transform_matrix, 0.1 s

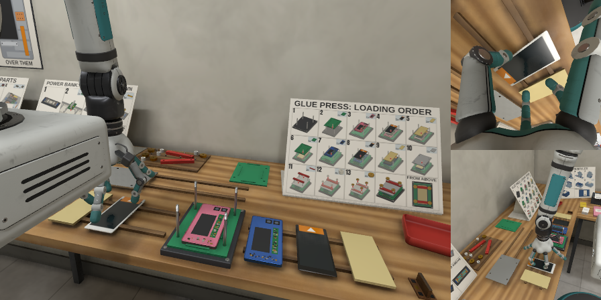R 379 57 58, 0 0 -100, 0 100 0, 82, tips 0 -49 147, 113 -36 129, 29 39 147, -29 40 147, -110 -35 132. Base. Camera -93 -298 361, 93 19 -32, 22 -98 4
matrix: -1.000 -0.002 -0.004 0.379 -0.002 1.000 -0.002 0.057 0.004 -0.002 -1.000 0.058; gripper: 0.082; thumb: 0.000 -0.049 0.147; index: 0.113 -0.036 0.129; middle: 0.029 0.039 0.147; ring: -0.029 0.040 0.147; little: -0.110 -0.035 0.132
base: 0.000 0.000 0.000

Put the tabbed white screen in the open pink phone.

matrix: -1.000 0.000 0.000 0.380 0.000 1.000 0.005 0.058 0.000 0.005 -1.000 0.041; index: 0.112 -0.037 0.129; ring: -0.029 0.039 0.147; little: -0.113 -0.037 0.129
